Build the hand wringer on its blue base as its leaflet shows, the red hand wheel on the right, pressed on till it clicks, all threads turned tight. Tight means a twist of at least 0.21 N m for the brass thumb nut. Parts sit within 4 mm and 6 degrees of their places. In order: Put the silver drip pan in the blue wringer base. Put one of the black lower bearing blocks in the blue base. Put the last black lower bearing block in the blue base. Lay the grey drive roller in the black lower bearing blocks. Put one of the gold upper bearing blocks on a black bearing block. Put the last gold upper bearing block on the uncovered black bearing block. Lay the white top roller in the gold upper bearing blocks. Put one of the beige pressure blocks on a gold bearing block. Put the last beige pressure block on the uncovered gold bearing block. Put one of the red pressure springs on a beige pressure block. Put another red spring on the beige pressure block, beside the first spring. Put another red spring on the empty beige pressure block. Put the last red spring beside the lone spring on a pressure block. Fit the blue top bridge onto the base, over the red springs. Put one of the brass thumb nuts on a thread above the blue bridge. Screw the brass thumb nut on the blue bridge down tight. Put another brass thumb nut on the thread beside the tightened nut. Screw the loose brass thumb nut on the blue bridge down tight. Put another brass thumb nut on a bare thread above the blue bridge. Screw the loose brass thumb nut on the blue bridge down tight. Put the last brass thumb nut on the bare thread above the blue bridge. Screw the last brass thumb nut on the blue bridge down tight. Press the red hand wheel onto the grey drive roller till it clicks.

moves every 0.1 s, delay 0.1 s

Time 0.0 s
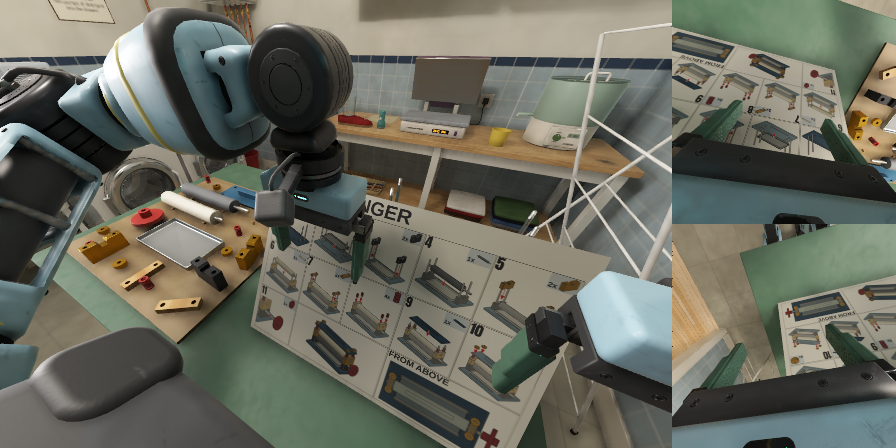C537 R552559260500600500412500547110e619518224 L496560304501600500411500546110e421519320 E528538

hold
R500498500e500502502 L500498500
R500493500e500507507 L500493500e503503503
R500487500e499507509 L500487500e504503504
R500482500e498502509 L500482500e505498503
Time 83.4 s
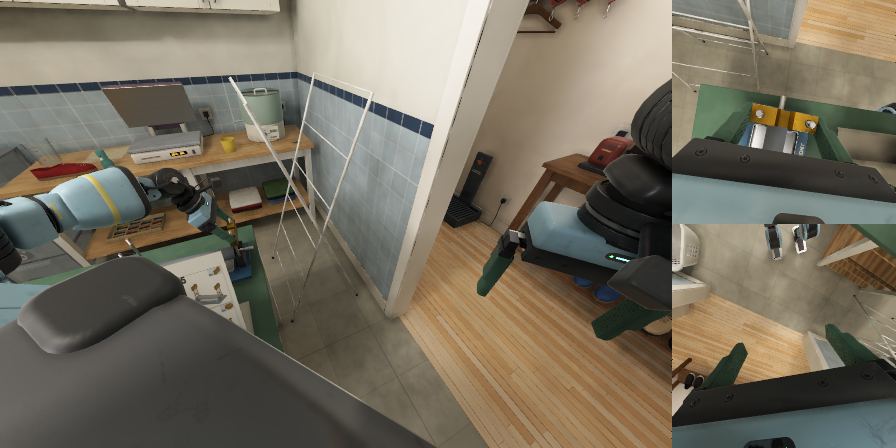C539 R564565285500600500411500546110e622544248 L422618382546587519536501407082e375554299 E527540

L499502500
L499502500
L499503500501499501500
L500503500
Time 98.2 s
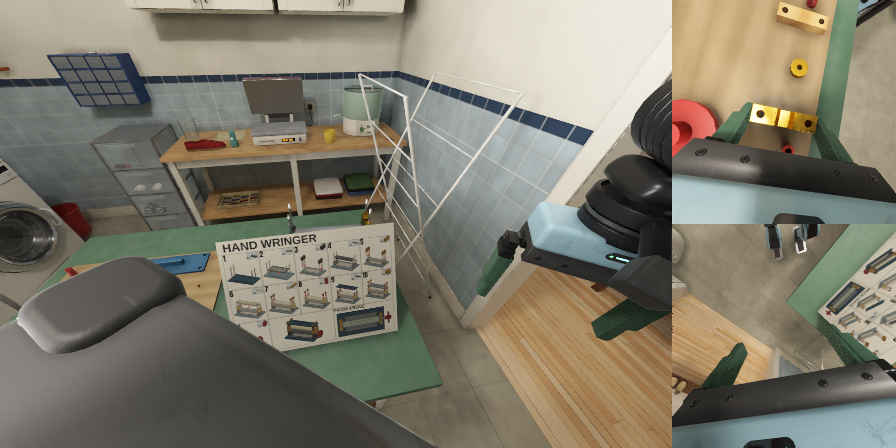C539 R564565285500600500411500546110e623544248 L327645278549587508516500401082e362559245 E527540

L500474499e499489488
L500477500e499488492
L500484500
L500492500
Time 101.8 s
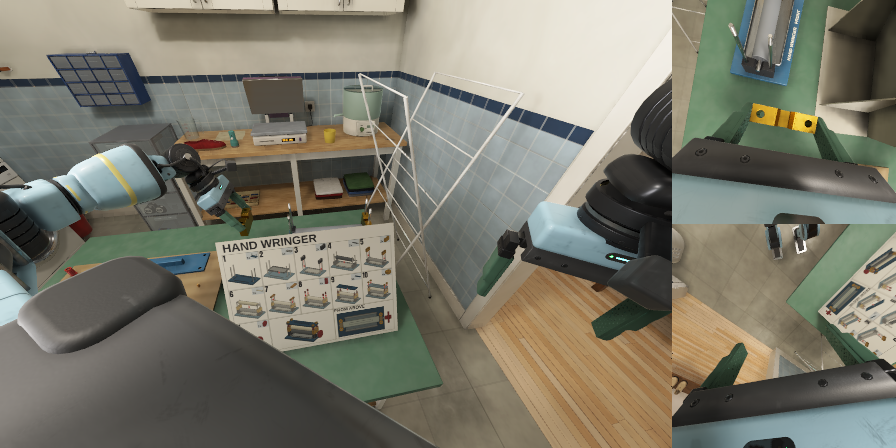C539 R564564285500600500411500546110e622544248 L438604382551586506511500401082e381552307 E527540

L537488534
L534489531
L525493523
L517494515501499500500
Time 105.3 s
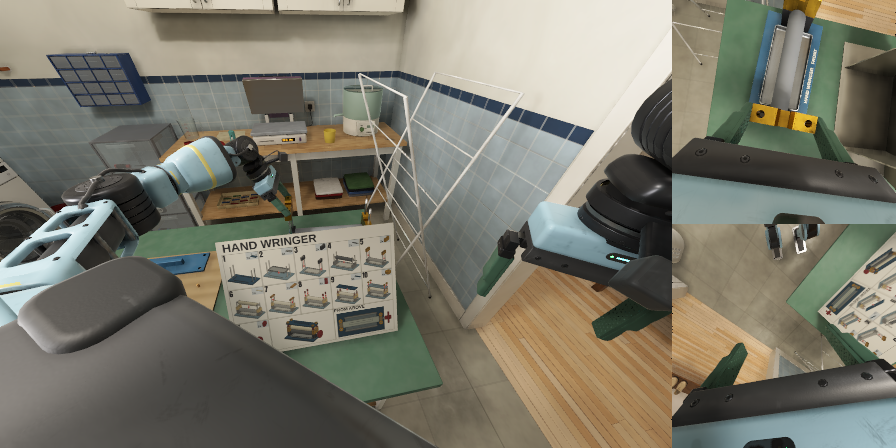C539 R564564285500600500411500546110e622544248 L465608402550587505511499401082e408557327 E527540

L499522499
L499522500
L500522499
L500522499
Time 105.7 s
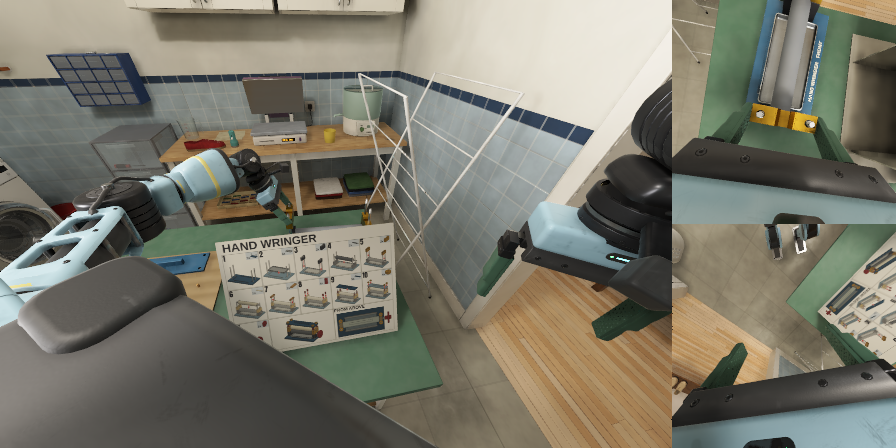C539 R564564285500600500411500546110e622544247 L465618401550587505511499401082e409560327 E527540

L500522499
L500521500
L500515500501499500500
L500509499
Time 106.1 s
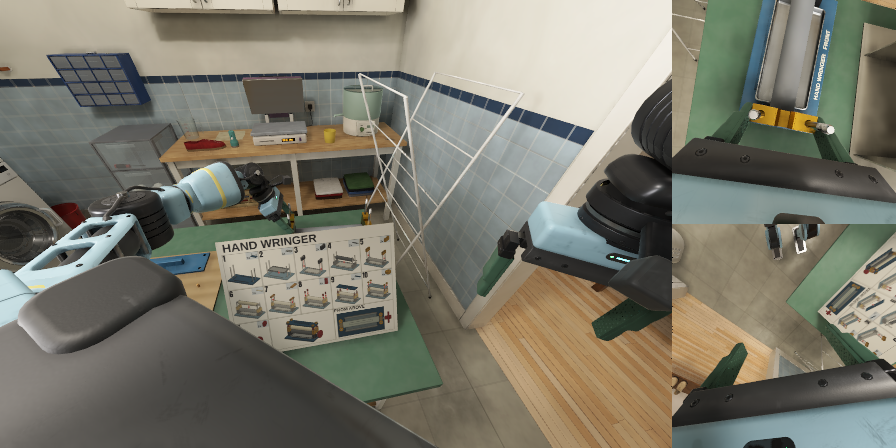C539 R564564285500600500411500546110e622544247 L465629401550587505512499401082e411566327 E527540

L499503499
L500502499500500500512
hold
hold
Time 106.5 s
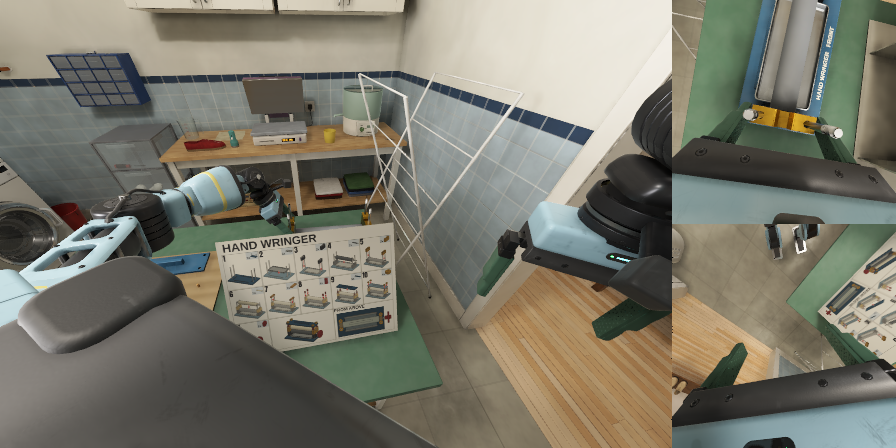C539 R564564285500600500411500546110e622544248 L465630402550587506512500401093e411566327 E527540

L499501500
hold
hold
hold
L495490499499500503500
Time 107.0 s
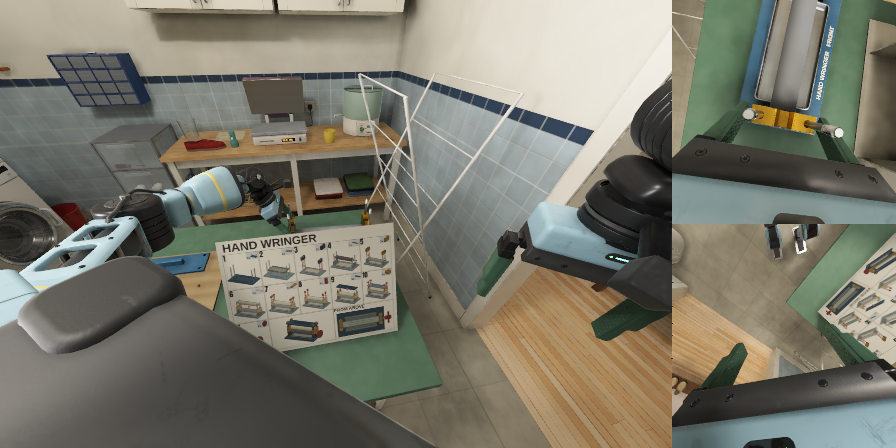C539 R564565285500600500411500546110e622544248 L465630402550587506512500401094e411566327 E527540

L488480497499500508462
L476472492499499512500
L465473486498499515500e478475492
L455484481497499514500
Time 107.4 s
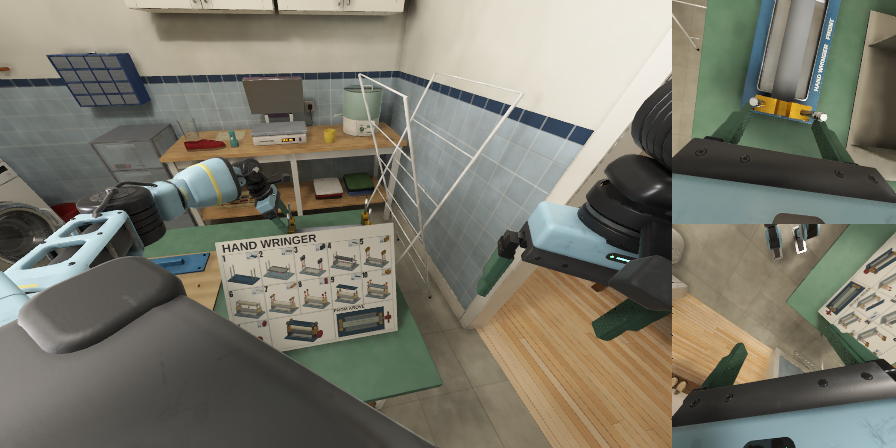C539 R564565285500600500411500546110e622544248 L459623400540591505513500401075e407561326 E527540

L451498477498499511500
L449510474498499508500
L450512474499500505500
L451512474499500504500
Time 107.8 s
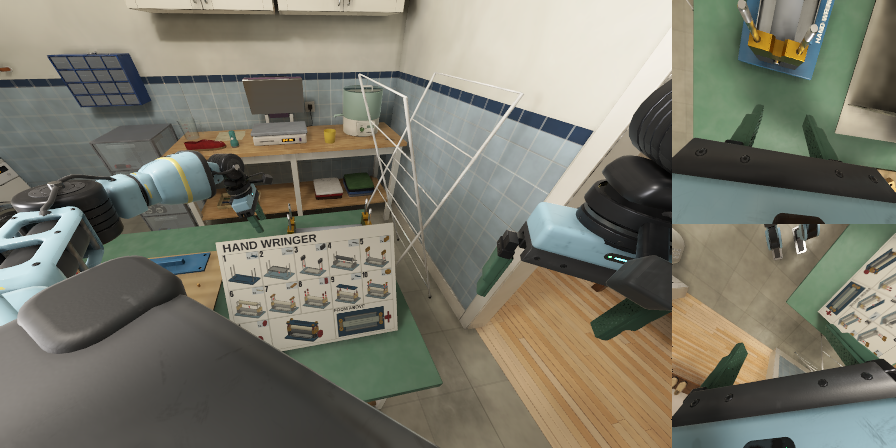C539 R564565286500600500411500546110e622544248 L439621391524597503514500401056e394556319 E527540

L451510475499500504500
L451509475499500504500
L451508475499500503500
L451508474499500503500
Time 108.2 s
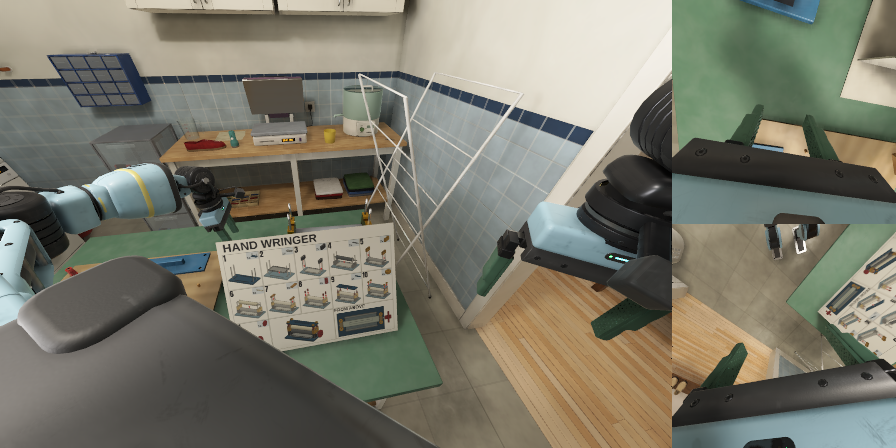C539 R564565286500600500411500546110e622544248 L418626380518598503514500401056e382554308 E527540

L451507474499499503500
L451507474499499502500
L451507474499500502500
L450506474499500503500
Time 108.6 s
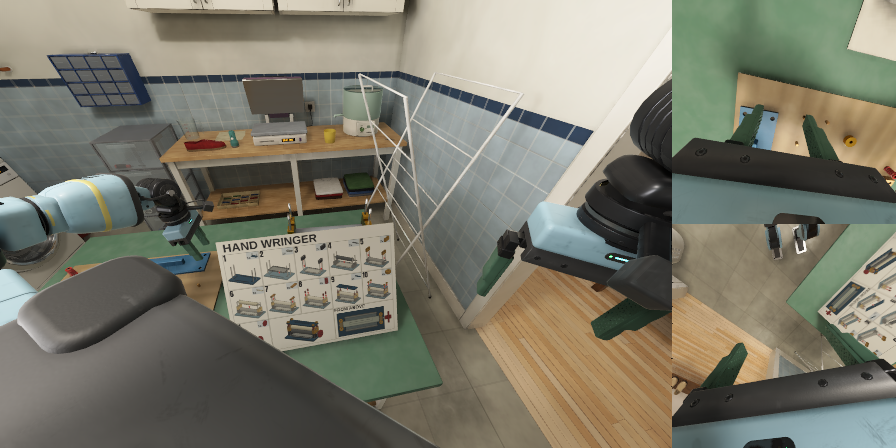C539 R564565286500600500411500546110e622544248 L394630368514599502515500401056e372550294 E527540

L451505475
L451505474500500502500e489494477
L451506474500500502500e491495480
L450505475499500502500e493497482
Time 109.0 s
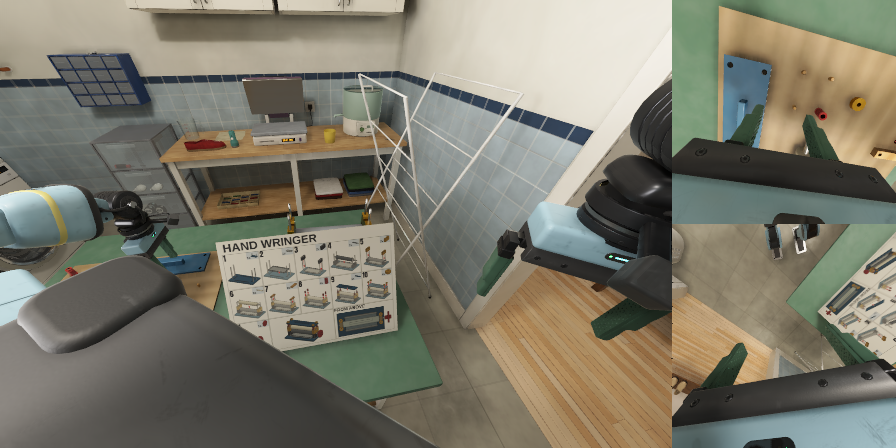C539 R564565286500600500411500546110e622544248 L376632358511599501515500401056e368547286 E527540

L450505474499500502500
L451505475500500502500
L451506474499500503500
L451506474499500503500
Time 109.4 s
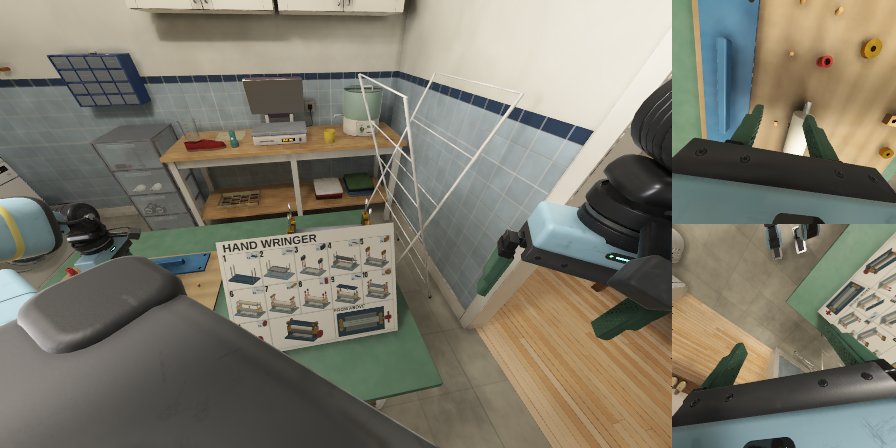C539 R564565286500600500411500546110e622544248 L352635346507600501515500401056e365545278 E527540

L451506474500500503500
L453506476500499503500
L458507479500499503500
L469507485499500503500
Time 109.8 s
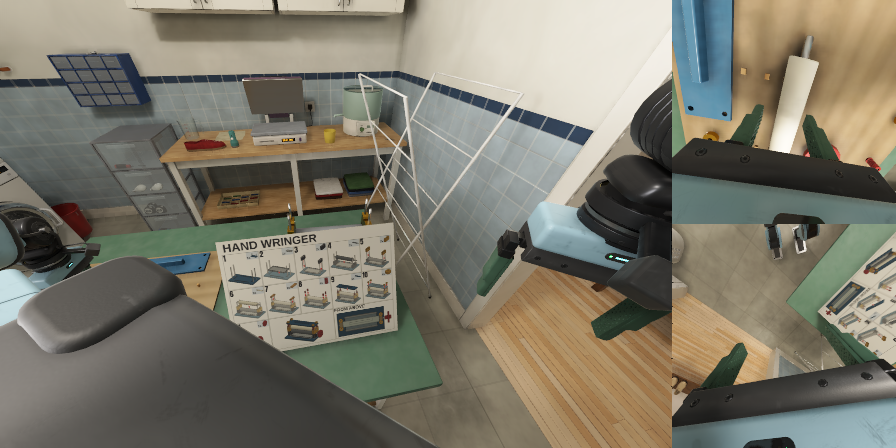C539 R564565286500600500411500546110e622544248 L333637337503600500516500401056e365545277 E527540

L480506490
L491503495
L497501498500500501500
hold
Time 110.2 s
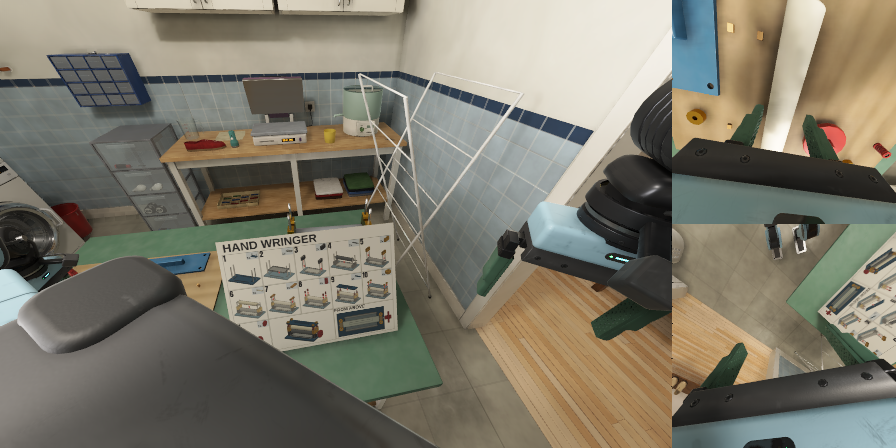C539 R564565285500600500411500546110e622544248 L324640332501600499516499401056e365547279 E527540

hold
hold
L503506502501500500500
L505513503502500500500
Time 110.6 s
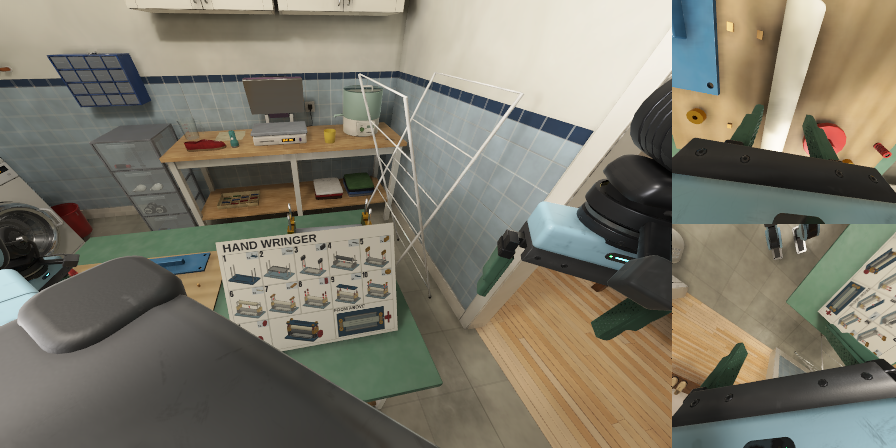C539 R564565286500600500411500546110e622544248 L323640332500600499516499401056e365547279 E527540

L504517503502500500500
L502518501
L500516500
L500513500
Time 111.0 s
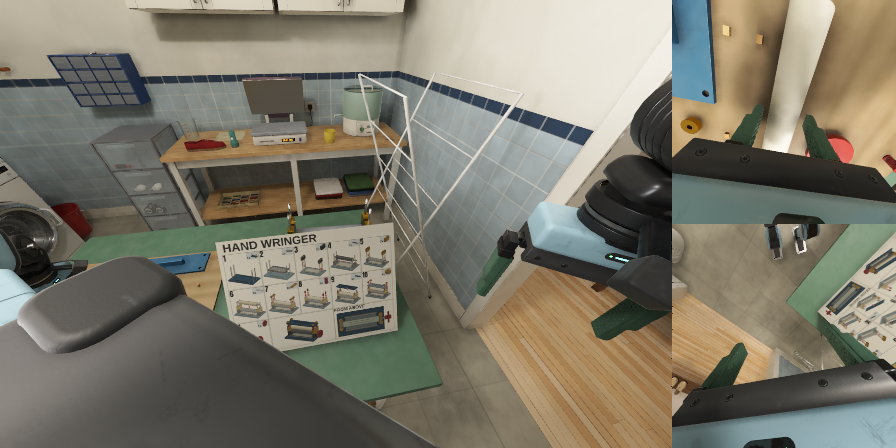C539 R564565286500600500411500546110e622544248 L325646333500600502516502401056e366549281 E527540

L500508500
hold
hold
L500499500500500500476
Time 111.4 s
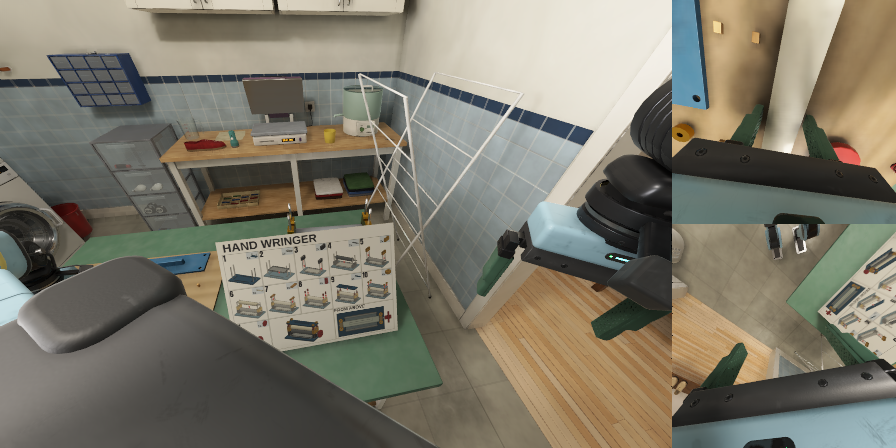C539 R564565286500600500411500546110e622544248 L325650333500600502516502401056e367551284 E527540

hold
hold
hold
L500499500
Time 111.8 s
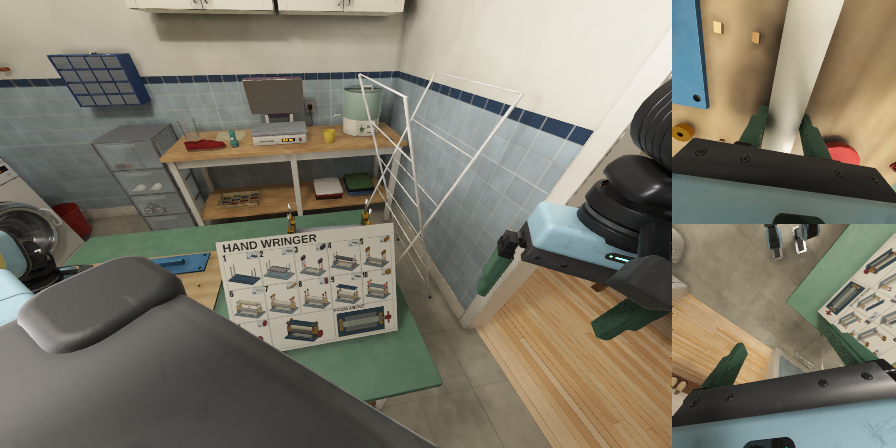C539 R564565286500600500411500546110e622544248 L325650333500600502516502401043e367551284 E527540

L500490500
L500479500
L499466499
L500457500
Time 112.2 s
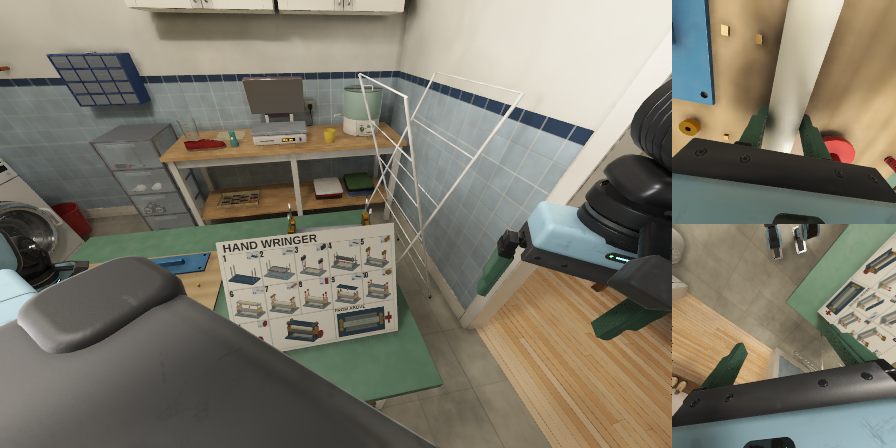C539 R564565285500600500411500546110e623544247 L325644333500600502516502401043e366549281 E527540

L500463500e495487481
L500475500e496494489
L501488501
hold
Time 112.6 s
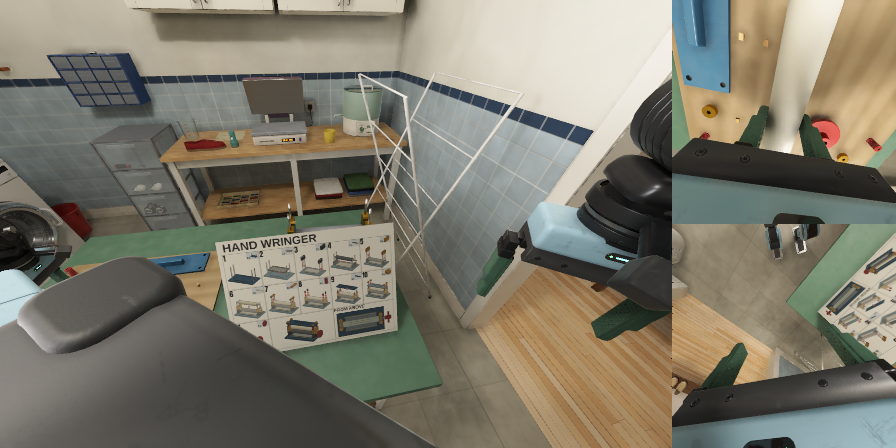C539 R564564285500600500411500546110e623544248 L325631333500600502516502401043e364543274 E527540

L501498500
hold
B501499500
B502497501
B505493504
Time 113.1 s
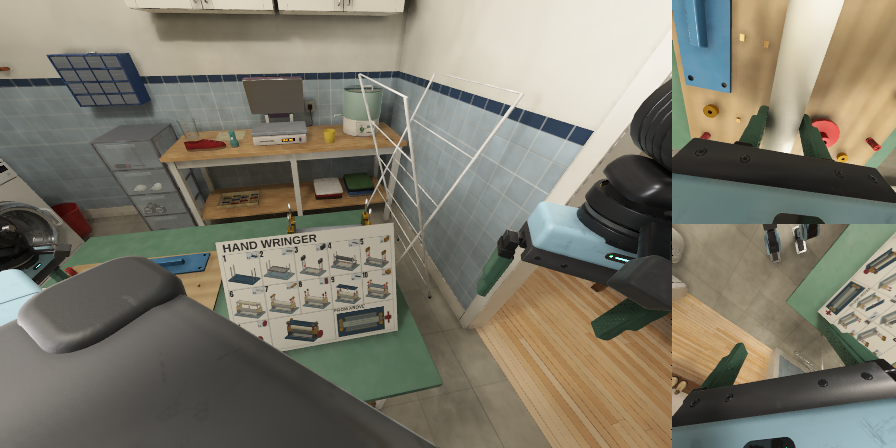C539 R564565285500600500411500546110e623544248 L325631333500600502516502401043e364543273 E527540

B508488507
B511483510
B515478513
B518474516
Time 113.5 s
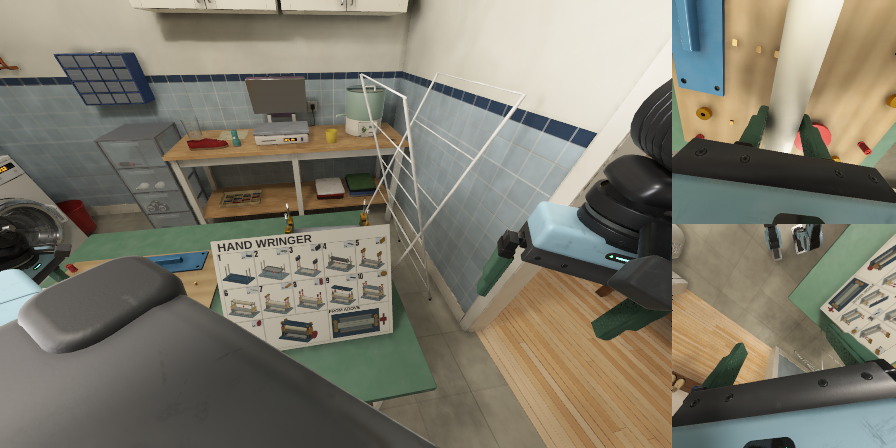C539 R564564285500600500411500546110e622544247 L325631333500600502516502401043e363543274 E527540

B520471518
B522469519
B524466520
B525464521
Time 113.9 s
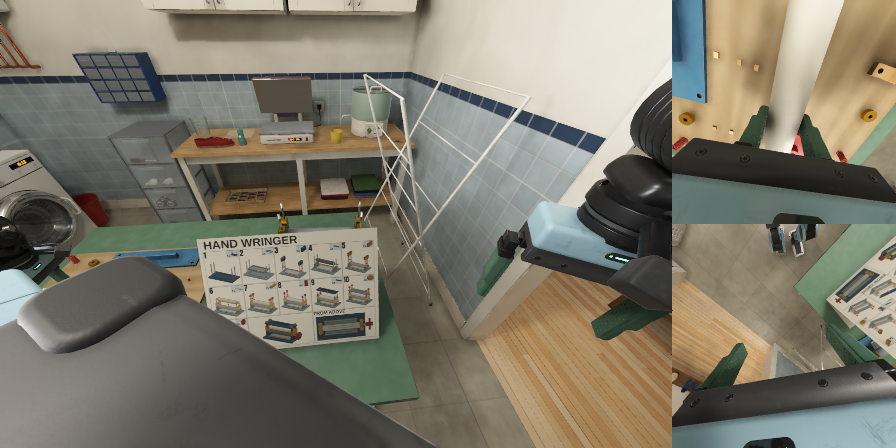C539 R564565285500600500411500546110e621544247 L325631333500600502516502401043e362543274 E527540

B526463522
B526463522
B525464522
B525465521
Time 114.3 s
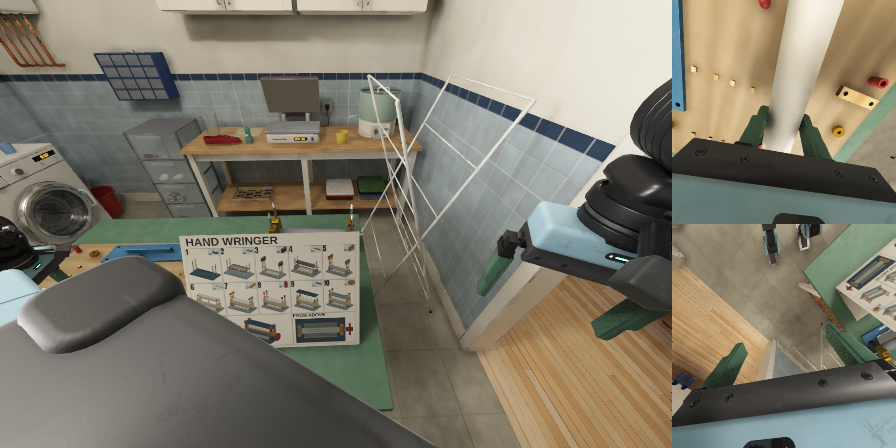C539 R564565285500600500411500546110e620544246 L325631333500600502516502401043e362543274 E527540

B524466520
L500498500 B521469519
B519472517
B517476514
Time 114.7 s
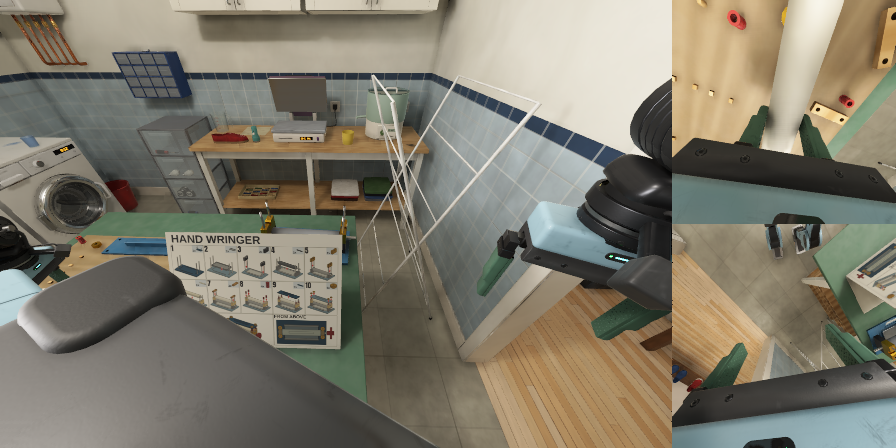C539 R564565285500600500411500546110e620544247 L325631333500600502516502401043e362543274 E527540

B514480512
B510485510
B507489507
B504494503
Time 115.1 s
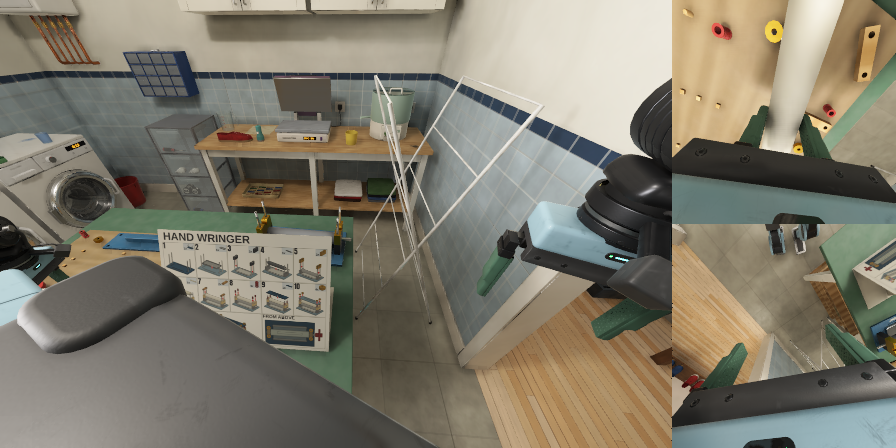C539 R564565285500600500411500546110e621544247 L325631333500600502516502401043e363543273 E527540

hold
hold
hold
hold
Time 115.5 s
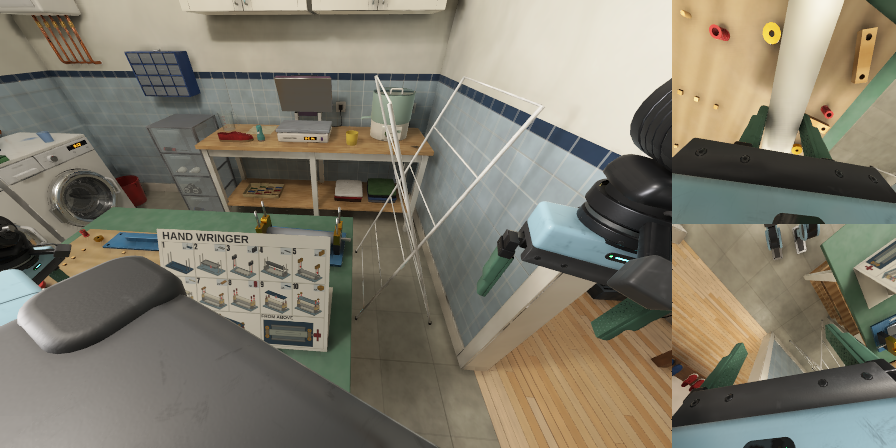C539 R564565285500600500411500546110e623544248 L325631333500600502516502401043e364543273 E527540

hold
hold
hold
hold
L507492505500498500500
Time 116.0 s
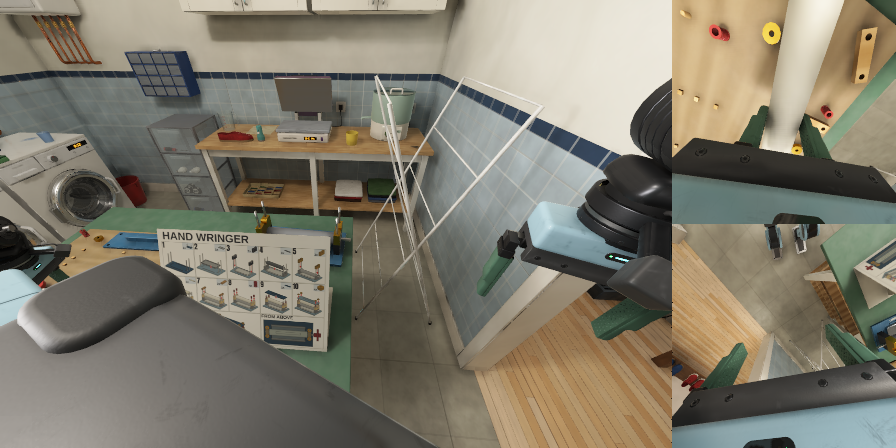C539 R564565285500600500411500546110e623544248 L325631333500600502516502401043e364543273 E527540

L515485511500496500500
L525482520
L533481526500499500500
L539482531
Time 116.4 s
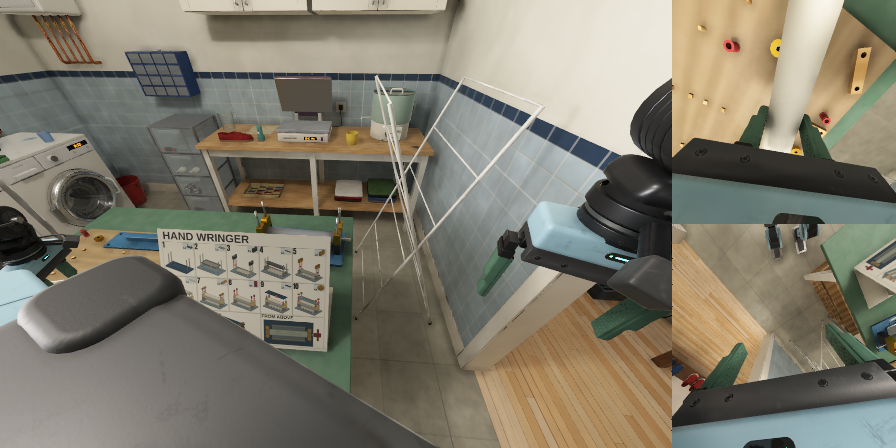C539 R564565286500600500411500546110e623544248 L333626339500600502520502402043e364540274 E527540

L541483532
L542484533501501500500e503505513
L542485533
L542485534501502500500
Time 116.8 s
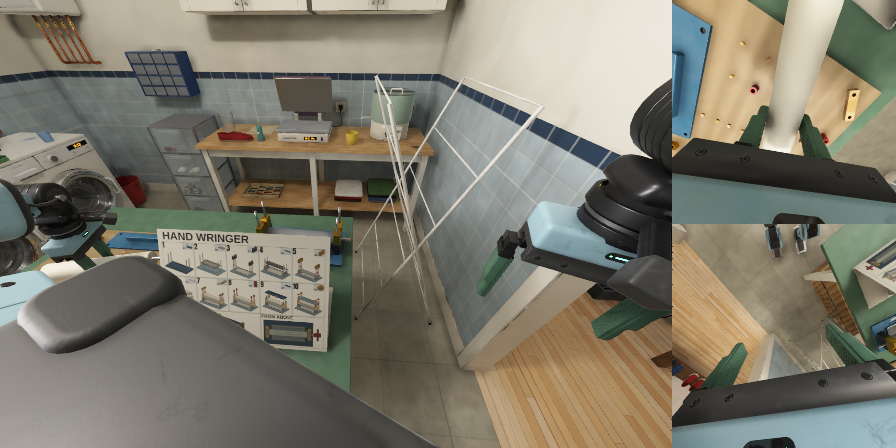C539 R564565285500600500411500546110e623544248 L350619352500600502519502402043e366542280 E527540

L542486533500502500500
L542485533500502500500
L542485533500502500500
L542486532500502500500
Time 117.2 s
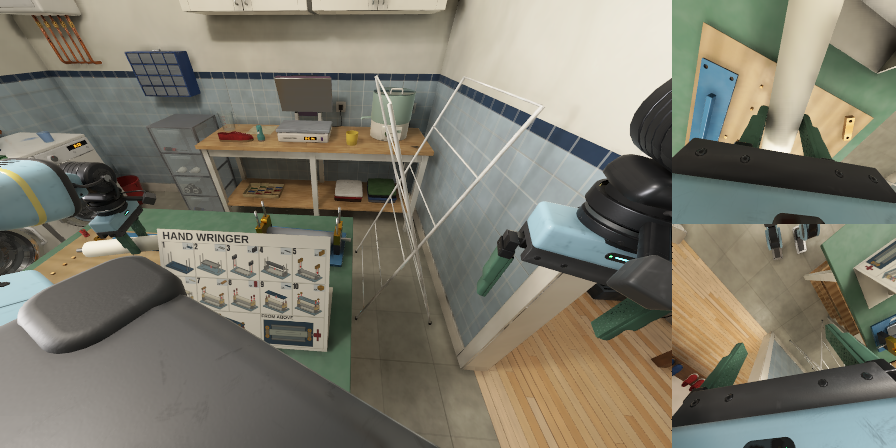C539 R564565286500600500411500546110e623544248 L366615365500600502517502401043e369545288 E527540

L544486531500503500500
L544486530
L545485529500502500500
L546485528500503500500
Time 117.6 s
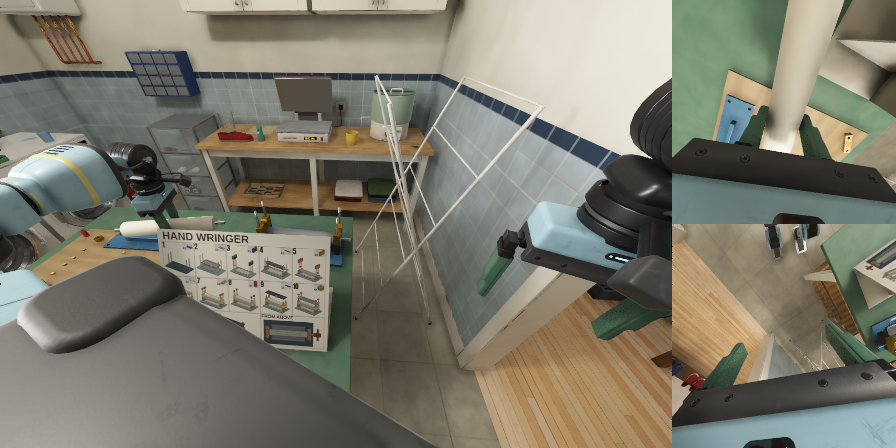C539 R564565285500600500411500546110e623544248 L384609378500600501514501401043e376550300 E527540

L546485527501503500500e526506530
L546485525501503500500e527501528
L548485523500503500500
L549485520500503500500
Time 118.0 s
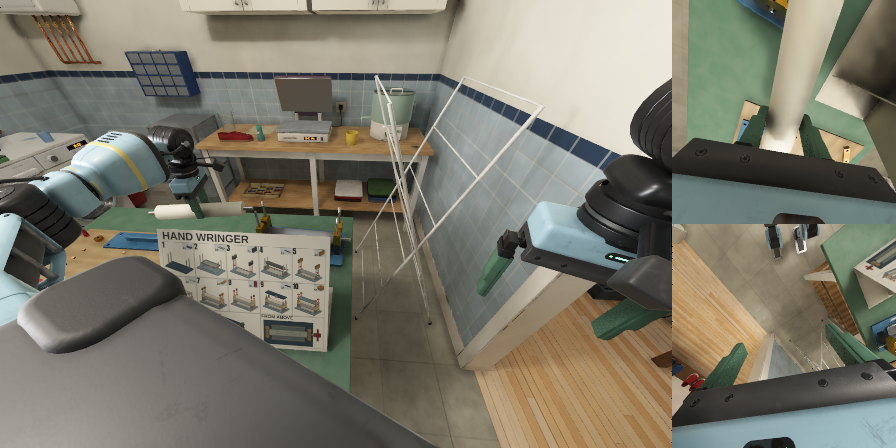C539 R564565285500600500411500546110e623544248 L406603391500600501509501400043e390553316 E527540

L550485518500503500500
L550484515500503500500
L552484512500503500500
L552484508501503500500
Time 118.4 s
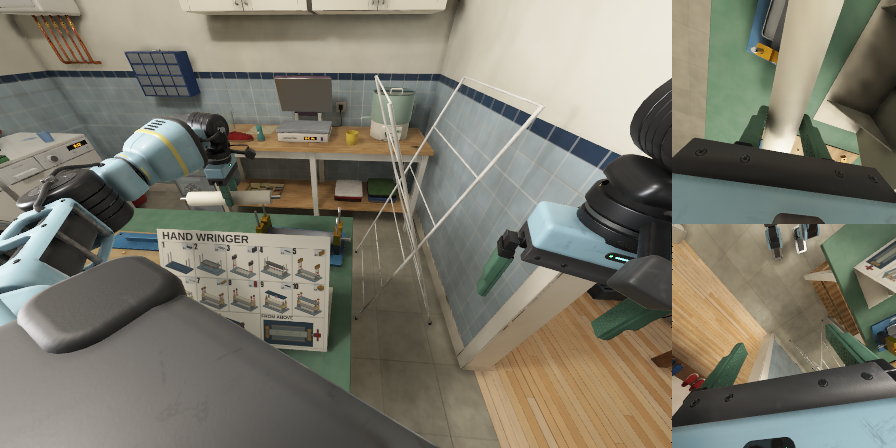C539 R564565285500600500411500546110e623544248 L425598397500600501506501400043e401553324 E527540

L553485505501504500500
L553488503500504500500
L554492502500504500500
L552503501500505500500
